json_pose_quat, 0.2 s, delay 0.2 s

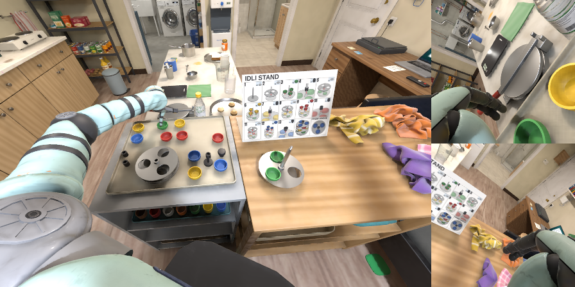R 393 -366 530, 0 0 -100, 100 0 0, 81, tips 13 -10 103, 18 89 104, 3 89 105. L 581 527 67, -13 20 -97, -86 -51 1, 72, tips 12 3 104, 20 -82 106, 5 -81 105. Base. Head 22 45. Camera 100 30 577, 61 26 -74, 37 -93 -2
{"right": {"position": [0.393, -0.366, 0.530], "rotation": [0.000, -0.707, -0.707, 0.000], "gripper": 0.081, "thumb": [0.013, -0.010, 0.103], "index": [0.018, 0.089, 0.104], "middle": [0.003, 0.089, 0.105]}, "left": {"position": [0.581, 0.527, 0.067], "rotation": [0.058, -0.863, 0.490, 0.107], "gripper": 0.072, "thumb": [0.012, 0.003, 0.104], "index": [0.020, -0.082, 0.106], "middle": [0.005, -0.081, 0.105]}, "base": [0.000, 0.000, 0.000], "head": [0.378, 0.782]}

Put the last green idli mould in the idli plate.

{"right": {"rotation": [0.000, -0.707, -0.707, -0.001]}, "left": {"position": [0.583, 0.527, 0.068], "rotation": [0.058, -0.862, 0.491, 0.108]}}
